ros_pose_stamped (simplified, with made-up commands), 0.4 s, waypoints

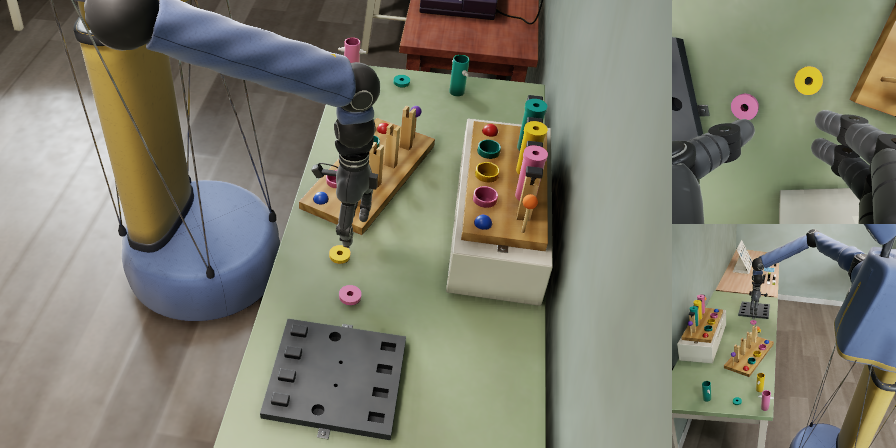R 696 -564 158, 0 1 -100, -1 100 1, 58, tips 0 -41 177, 15 40 178, -15 40 178. Base. Camera 998 -1731 1353, -20 68 -70, 96 28 1
pose: {position: {x: 0.6963, y: -0.5641, z: 0.1577}, orientation: {x: -0.006, y: 1.000, z: 0.004, w: 0.000}}
gripper: {position: 0.0580}
thumb: {thumb_x: 0.0000, thumb_y: -0.0409, thumb_z: 0.1770}
index: {index_x: 0.0152, index_y: 0.0396, index_z: 0.1782}
middle: {middle_x: -0.0152, middle_y: 0.0395, middle_z: 0.1783}
base: {forward: 0.0000, left: 0.0000, turn_left: 0.000}

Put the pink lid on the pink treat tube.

pose: {position: {x: 0.7114, y: -0.6326, z: 0.0977}, orientation: {x: -0.009, y: 1.000, z: 0.001, w: 0.005}}
gripper: {position: 0.0585}
thumb: {thumb_x: 0.0000, thumb_y: -0.0413, thumb_z: 0.1771}
index: {index_x: 0.0152, index_y: 0.0398, index_z: 0.1782}
middle: {middle_x: -0.0152, middle_y: 0.0397, middle_z: 0.1782}
base: {forward: -0.0002, left: 0.0007, turn_left: 0.000}
